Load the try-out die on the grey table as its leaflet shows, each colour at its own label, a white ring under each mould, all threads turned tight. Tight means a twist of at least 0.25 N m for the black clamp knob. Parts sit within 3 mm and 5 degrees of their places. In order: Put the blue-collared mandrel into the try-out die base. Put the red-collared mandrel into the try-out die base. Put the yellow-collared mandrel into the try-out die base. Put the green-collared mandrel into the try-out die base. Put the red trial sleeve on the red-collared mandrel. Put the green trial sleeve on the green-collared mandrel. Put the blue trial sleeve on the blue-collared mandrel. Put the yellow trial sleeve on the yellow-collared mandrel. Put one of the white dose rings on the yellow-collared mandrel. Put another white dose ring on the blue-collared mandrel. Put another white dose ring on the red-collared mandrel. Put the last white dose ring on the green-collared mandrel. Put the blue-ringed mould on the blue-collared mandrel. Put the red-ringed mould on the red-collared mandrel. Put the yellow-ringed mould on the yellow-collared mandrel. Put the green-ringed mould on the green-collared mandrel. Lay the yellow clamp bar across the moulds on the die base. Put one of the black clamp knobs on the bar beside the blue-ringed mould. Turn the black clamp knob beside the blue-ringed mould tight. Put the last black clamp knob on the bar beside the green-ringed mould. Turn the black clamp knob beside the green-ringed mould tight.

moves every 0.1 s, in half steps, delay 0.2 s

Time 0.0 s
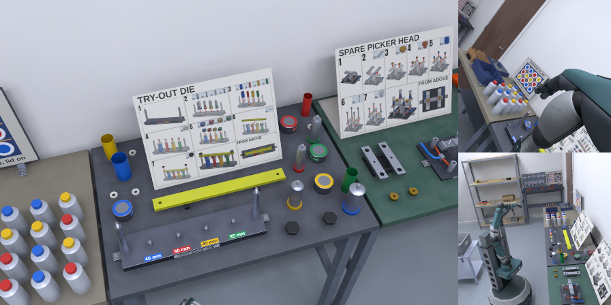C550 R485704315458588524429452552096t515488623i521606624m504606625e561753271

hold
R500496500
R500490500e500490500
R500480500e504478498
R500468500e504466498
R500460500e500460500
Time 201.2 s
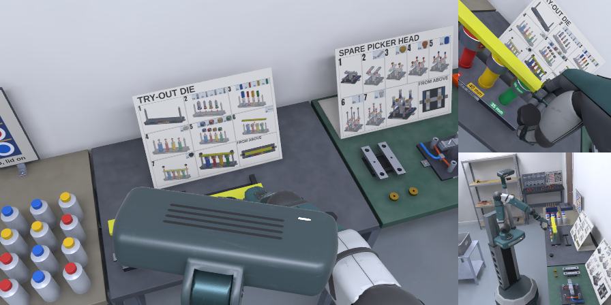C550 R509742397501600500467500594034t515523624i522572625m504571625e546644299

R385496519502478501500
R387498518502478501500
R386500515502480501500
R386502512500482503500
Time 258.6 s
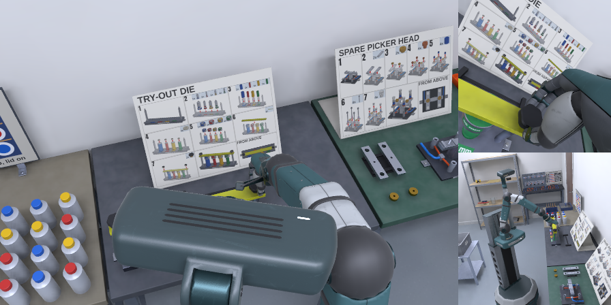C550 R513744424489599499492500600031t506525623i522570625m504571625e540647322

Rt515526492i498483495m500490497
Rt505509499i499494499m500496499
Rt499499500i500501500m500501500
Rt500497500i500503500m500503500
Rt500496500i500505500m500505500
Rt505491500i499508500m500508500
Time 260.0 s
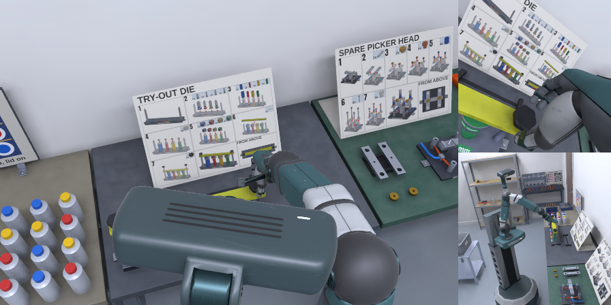C550 R514739423489599499493500600054t515513625i521582625m504582625e541646319

R514436437500486490500
R510454449501490493500
R507470465
R504486482
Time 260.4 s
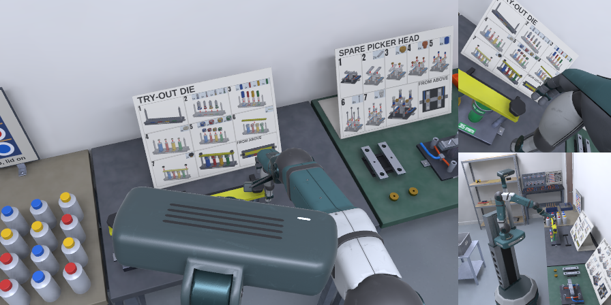C550 R517724410495600500485499599069t515504625i521589625m504589625e545644302

hold
hold
hold
hold
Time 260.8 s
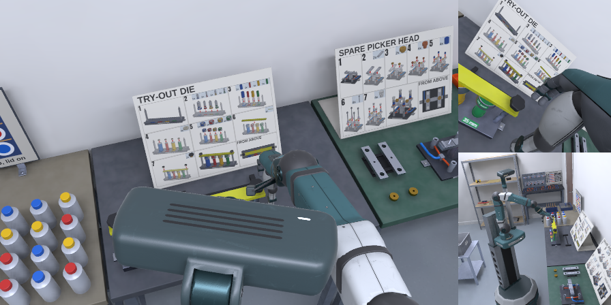C550 R518722407496600500485500599070t515504625i521589625m504589625e546644296

hold
hold
hold
hold
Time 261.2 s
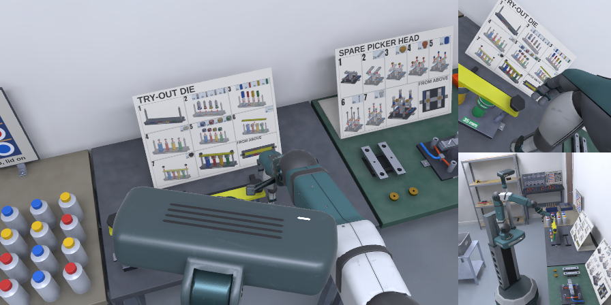C550 R518722407496600499485500599070t515504625i521589625m504589625e546644297

hold
hold
hold
hold
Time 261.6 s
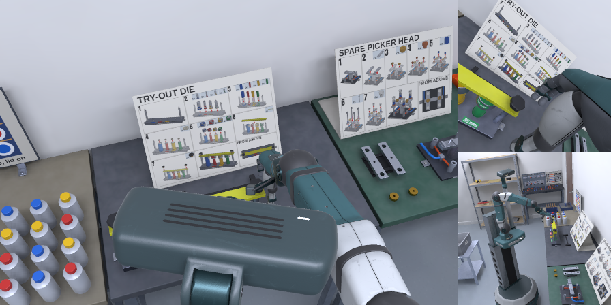C550 R518722407496600499485500599070t515504625i521589625m504589625e546644297

done
